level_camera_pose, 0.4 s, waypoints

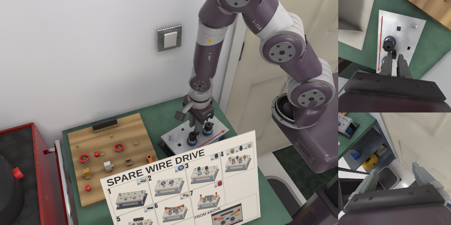R 678 696 861, -66 74 9, 23 9 97, 94. L 92 766 570, 0 100 0, -59 0 80, 18. Base. Camera 884, 0 77 63, 100 0 0
R670674465434574509523509597094 L523691393500600500441500580018 B500500500

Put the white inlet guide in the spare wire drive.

L505681386501600500441500580028
